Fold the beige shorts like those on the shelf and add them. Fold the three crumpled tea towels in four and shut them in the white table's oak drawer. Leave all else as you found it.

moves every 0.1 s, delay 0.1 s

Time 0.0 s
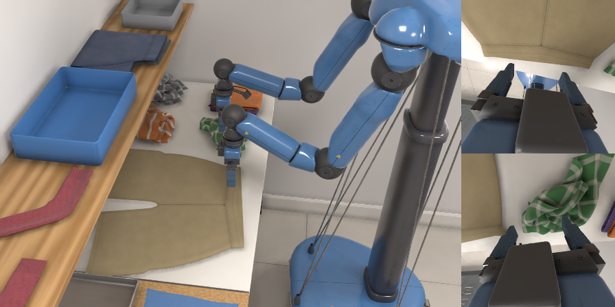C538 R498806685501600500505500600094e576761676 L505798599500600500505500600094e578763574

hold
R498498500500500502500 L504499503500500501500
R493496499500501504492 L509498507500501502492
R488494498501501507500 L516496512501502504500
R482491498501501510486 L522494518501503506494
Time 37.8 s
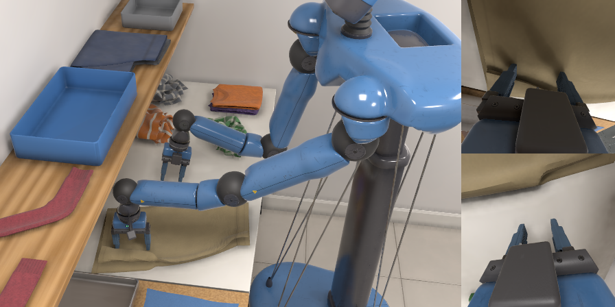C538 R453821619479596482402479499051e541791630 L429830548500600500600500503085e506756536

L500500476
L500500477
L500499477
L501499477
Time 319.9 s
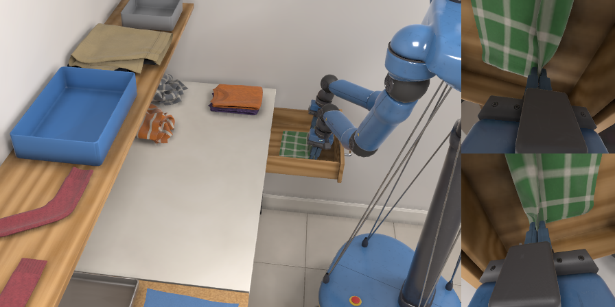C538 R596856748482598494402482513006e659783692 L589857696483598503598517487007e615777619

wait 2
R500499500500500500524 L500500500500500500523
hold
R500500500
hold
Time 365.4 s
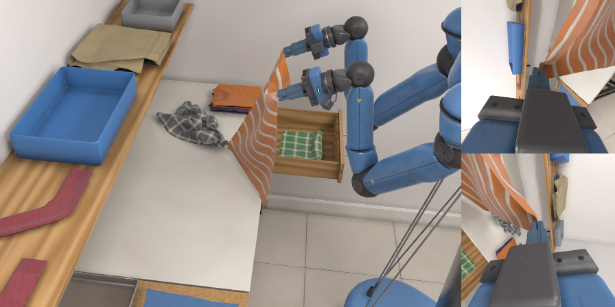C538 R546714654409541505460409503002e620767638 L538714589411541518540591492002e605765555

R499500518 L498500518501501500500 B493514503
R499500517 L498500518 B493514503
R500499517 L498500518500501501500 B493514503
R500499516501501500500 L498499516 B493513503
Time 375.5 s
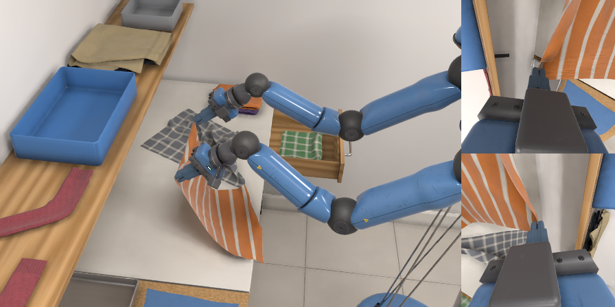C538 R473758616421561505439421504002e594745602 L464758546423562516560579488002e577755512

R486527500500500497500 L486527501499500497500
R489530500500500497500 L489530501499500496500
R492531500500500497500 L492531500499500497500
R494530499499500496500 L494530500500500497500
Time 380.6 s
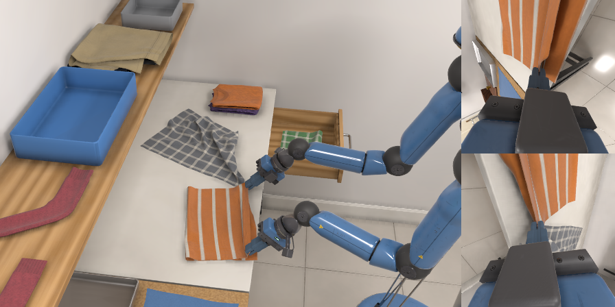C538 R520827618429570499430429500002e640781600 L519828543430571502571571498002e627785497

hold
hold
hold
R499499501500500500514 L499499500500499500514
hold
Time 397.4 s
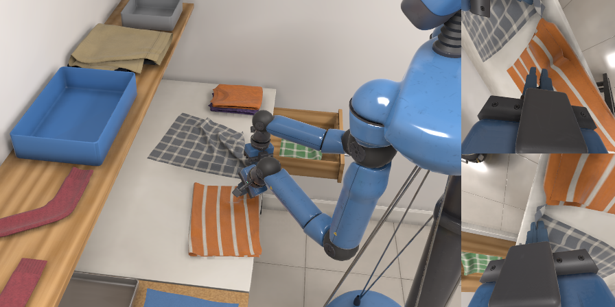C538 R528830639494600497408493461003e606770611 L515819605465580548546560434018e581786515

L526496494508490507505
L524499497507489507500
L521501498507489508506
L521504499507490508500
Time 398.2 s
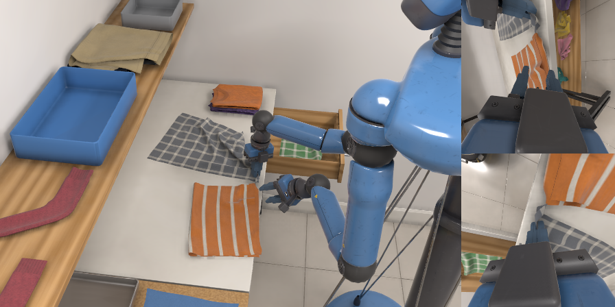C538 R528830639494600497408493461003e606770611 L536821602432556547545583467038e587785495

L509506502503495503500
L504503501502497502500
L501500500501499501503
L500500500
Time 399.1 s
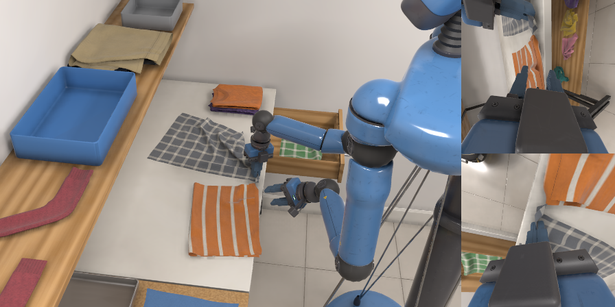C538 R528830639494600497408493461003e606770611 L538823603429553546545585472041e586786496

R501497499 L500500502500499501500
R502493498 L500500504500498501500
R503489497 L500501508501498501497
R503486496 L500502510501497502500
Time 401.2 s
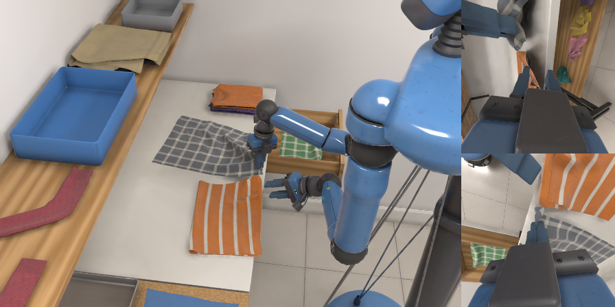C538 R530817635494600497408493461003e608772609 L538825613419545538541589481035e585786511

hold
hold
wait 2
L499497501500498501500
L497495503501495502500
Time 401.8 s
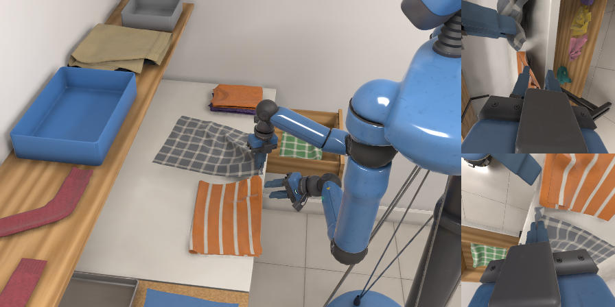C538 R530816635494600497408493461003e608772609 L537824613419545537540589481035e585786512

L495494505501493503500
L492494506501491504500
L489495506501493504500
L487498505501496502500
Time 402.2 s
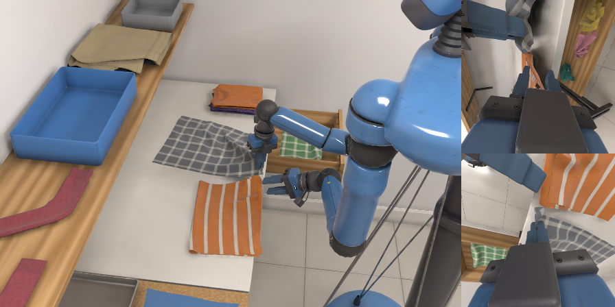C538 R530816635494600497408493461003e608772609 L535822615413540530538592487035e585786518

L486500504
L486500504
L487501503
L491501502
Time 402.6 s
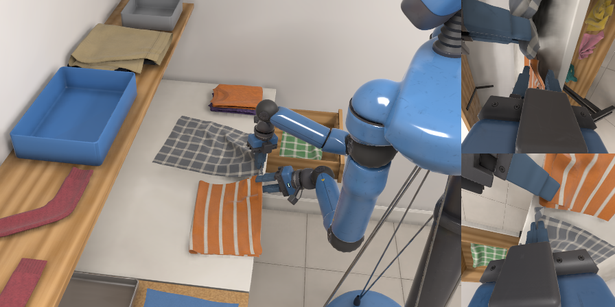C538 R530816635494600497408493461003e608772609 L528822617412539528537592488035e584785522

L495500500
L499500500
hold
L501499500500500500465
hold
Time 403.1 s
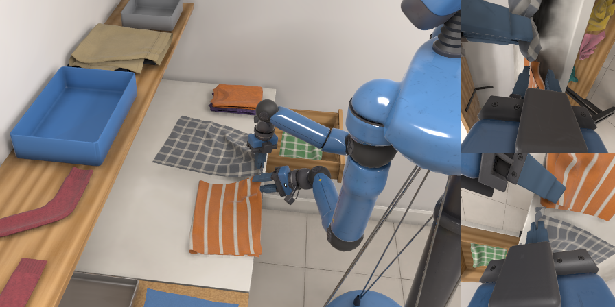C538 R530816635494600497408493461003e608772609 L527823617412539528537592488035e584785523

L500500500
hold
hold
hold
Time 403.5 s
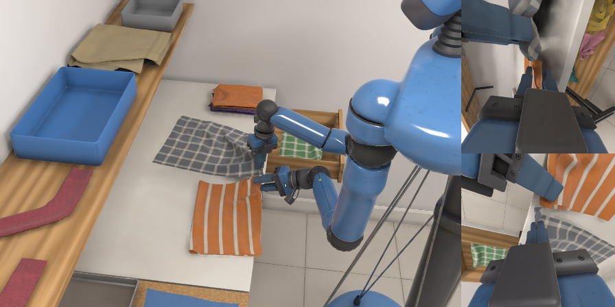C538 R530816635494600497408493461003e608772609 L527823617412539528537592488011e584785523

hold
hold
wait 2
R500499503
R501499506
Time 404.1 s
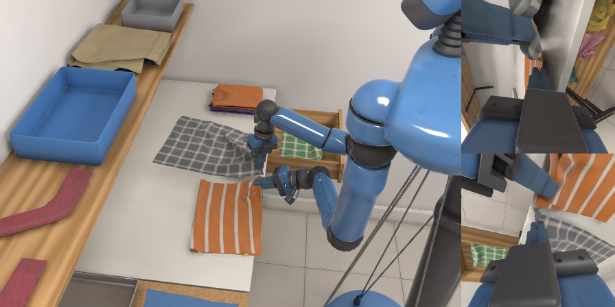C538 R530817635494600497408493461003e608772609 L527823617412539528537592488003e584785523

R501499507
R501500507
R501499507
R501499507
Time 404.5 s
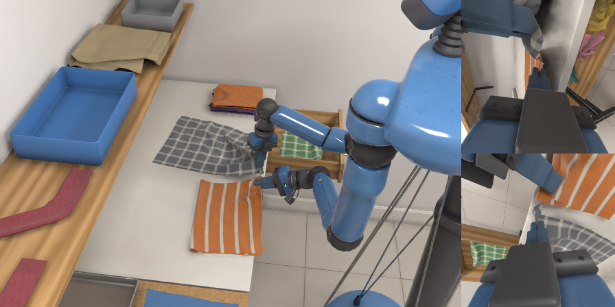C538 R530817638494600497408493461003e608772610 L527823618412539528537592488003e584785523

R501499507
R501499508
R501498509
R501498508
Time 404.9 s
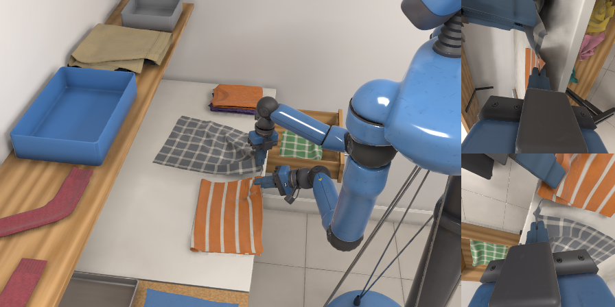C538 R531817640494600497408493462003e607771611 L527822618413539529537592488003e584785523

R500498506
R500497505
hold
hold
hold
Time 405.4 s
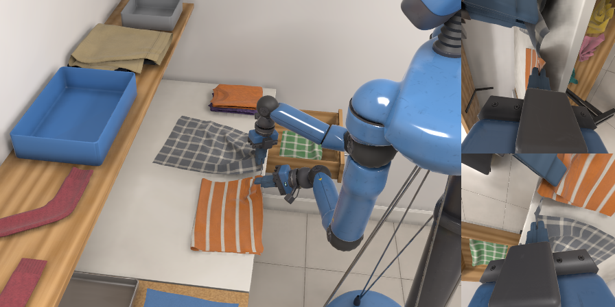C538 R531817641494600496408493462003e607771612 L527822619413539530537592489003e584785523

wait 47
R501497505
R501497507
R501496509
R501496510
R501496510
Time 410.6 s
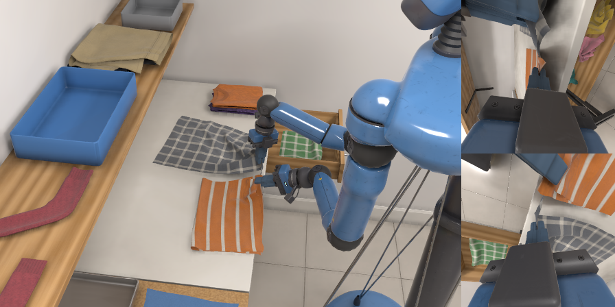C538 R531817642494600496408492462003e607771612 L527822619413538530537592489003e584785523

R501496510
R502496509
hold
R501496508
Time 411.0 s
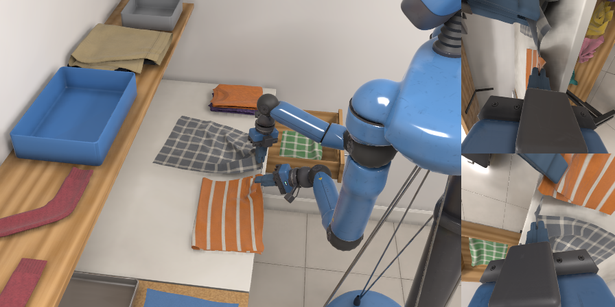C538 R531817643494600495408492462003e607770613 L527821620413538531537592489003e584785523

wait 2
R502496509
R502496512
R502496513
R502496514
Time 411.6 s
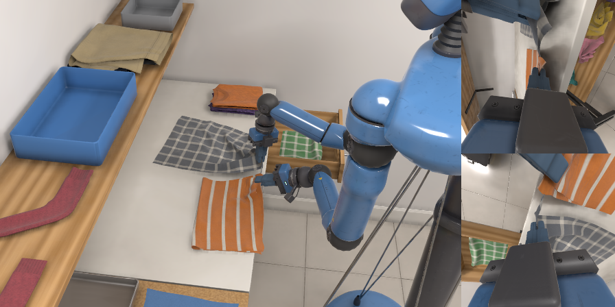C538 R531817644494600495408492462003e607770614 L527821620413538531537592489003e584785523

R502496514
R502495514
R502495513
hold
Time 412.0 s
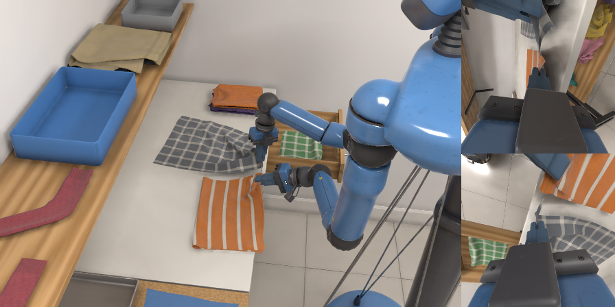C538 R531817645493600494408492462003e607770614 L527821621413538532537592490003e584785523

hold
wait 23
R501495508 L497507488
R501495504 L497507489
R501496498 L498506492
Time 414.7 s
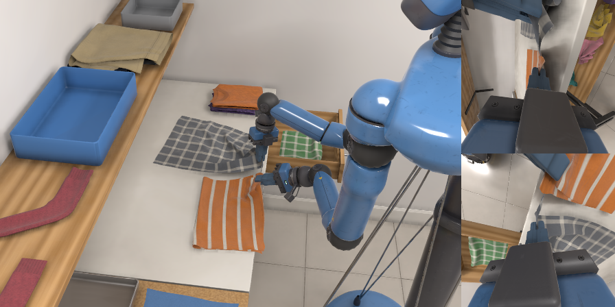C538 R531817645493600495408492462003e607770614 L527821621413538531537592489003e584785523

R500497493 L498505494
R499498490 L499503497
R499499489 L499502500
R499501491 L500501503
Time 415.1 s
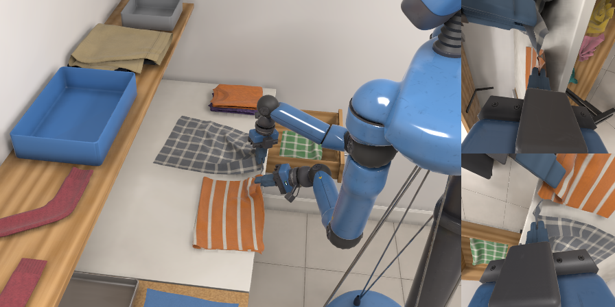C538 R531817641494600497408493461003e608771611 L527822620412539528537592488003e584785525

R498503495 L500500504
R498506498 L500501504
R498508499 L499503503
R497512500 L498505502
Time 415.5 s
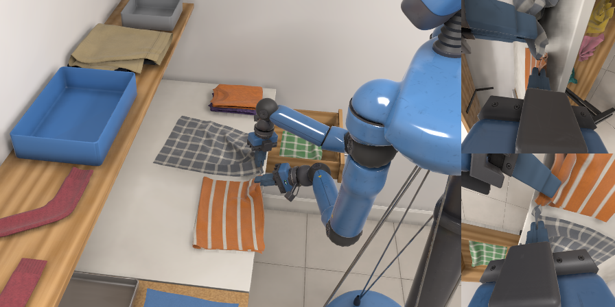C538 R530819639494600497408493461003e607771611 L527823622412539528537592488003e584784527

R497514500 L498507502
R497515500 L497508502
R497515500 L497507501
R497513501 L498506501
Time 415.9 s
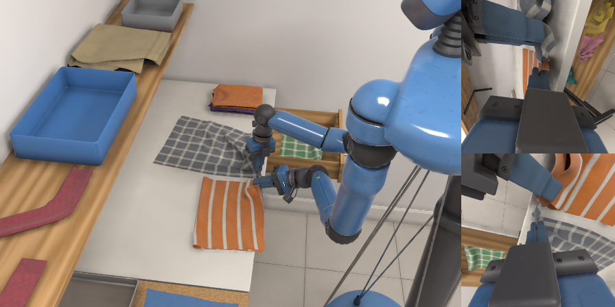C538 R529825639494600497408493461003e607771611 L526826622412539528537592488003e584784528

R498509500 L499504501
R499505500
hold
hold
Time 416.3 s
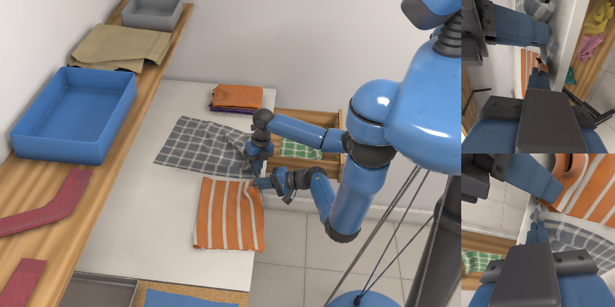C538 R528829640494600497408493461003e606770611 L525828623412539528537592488003e584784529

hold
R503499500 L502500499
R505500499 L505500499
R507500499 L509501499
R510500499 L512501499
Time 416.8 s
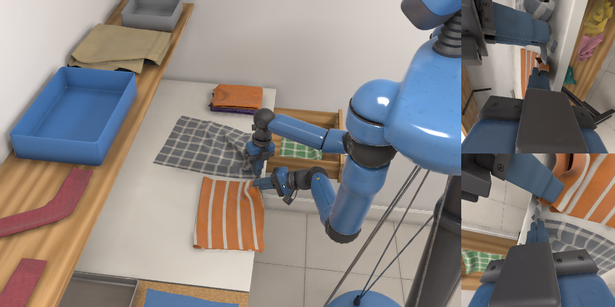C538 R529829640494600497408493461003e607771611 L526828622412539528537592488003e584784529

R512500499 L514502499
R513501499 L514502499
R512501500 L514502499
R512501499 L514502499
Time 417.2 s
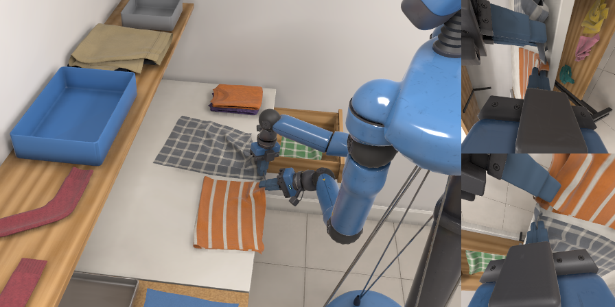C538 R534829639494600497408493461003e611774609 L532828622412539528537592488003e585784528

R512501499 L513503499
R512502499 L512503499
R508502499 L509502499
R506502499 L506502500
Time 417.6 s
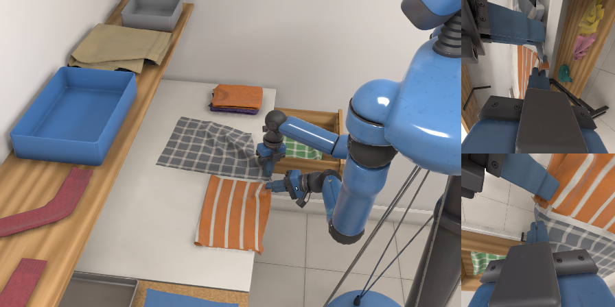C538 R539829639494600497408493461003e616776608 L538830621412539528537592488003e586784528

L503501500
hold
hold
hold
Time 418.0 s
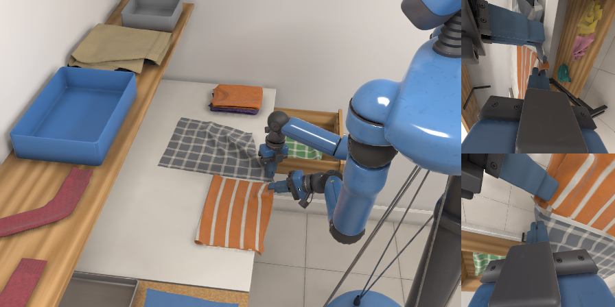C538 R541830639494600497408493461003e617777608 L539830621412539528537592488003e586784528

hold
R500500500500500500525 L501500500500500500515
hold
hold
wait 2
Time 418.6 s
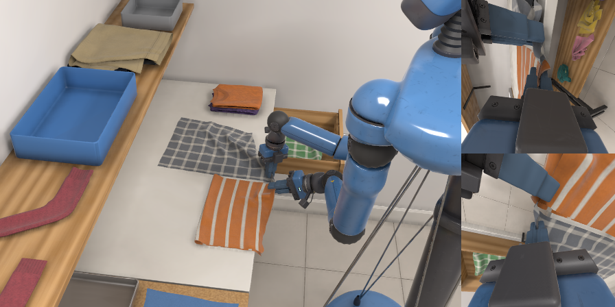C538 R541830639494600497408493461010e617777608 L540830621412539528537592488017e586784528

hold
hold
hold
hold
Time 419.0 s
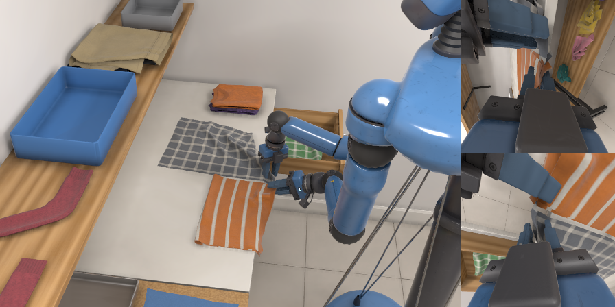C538 R541830639494600497408493461028e617777608 L540830621412539528537592488018e586784528

hold
hold
hold
hold
R501495500 L504499497499502499500
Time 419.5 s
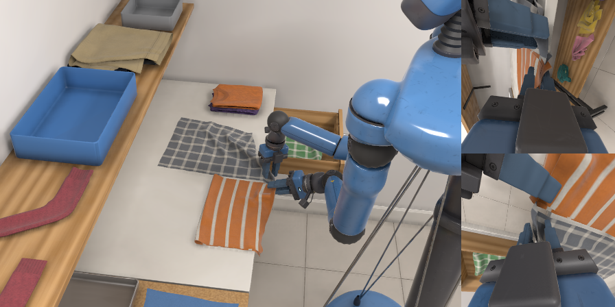C538 R541830639494600497408493461028e617777608 L540830621412539528537592488018e586784528

R501489500 L509498495499505496500
R501484501 L513496492498508494500
R501482502500500501503 L515494489497510492504
R502482503499502503500 L511491487495512491500
